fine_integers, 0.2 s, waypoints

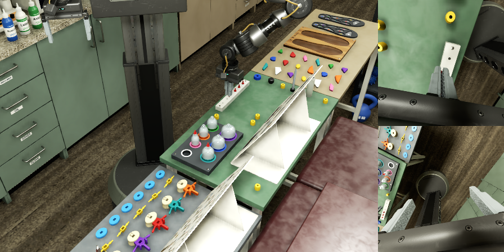R 363 -229 493, 0 0 -100, 0 -100 0, 110. L 161 345 74, 1 -1 -100, -67 -74 0, 4. Base. Camera 1623 23 1125, -77 8 -64, 12 99 -2
36282,-22946,49260,31412,6,26,11000,16133,34484,7369,29281,-11217,127,358,0,0,0

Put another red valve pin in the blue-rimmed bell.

36435,-23004,49180,31423,9,-3,11000,22253,32537,8757,29334,-11214,-5,0,2,8,3
